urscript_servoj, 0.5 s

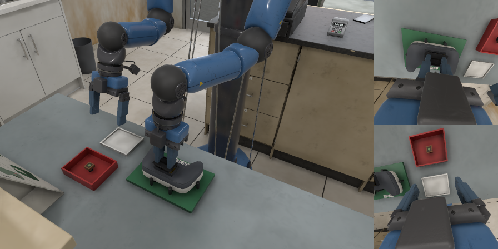R joints -11 1 107 -4 -89 11, 506 -144 987, 34 0 -94, 0 -100 0, 94. L joints -15 18 82 2 -95 14, 549 85 959, 7 -6 -100, -1 -100 6, 27. Torso joints 831. Base. Camera 934 371 1472, -67 -38 -64, -50 87 0
servoj([-0.1994, 0.0179, 1.8685, -0.0653, -1.5447, 0.1861]) # right
rq_move(0) # right
servoj([-0.2551, 0.3202, 1.4262, 0.0376, -1.6668, 0.2508]) # left
rq_move(183) # left
set_torso([0.831])
set_base([0.000, 0.000, 0.0000])

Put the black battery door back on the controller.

servoj([-0.2004, 0.0172, 1.8700, -0.0662, -1.5450, 0.1869]) # right
servoj([-0.2446, 0.2846, 1.4680, 0.0454, -1.6450, 0.2432]) # left
rq_move(255) # left
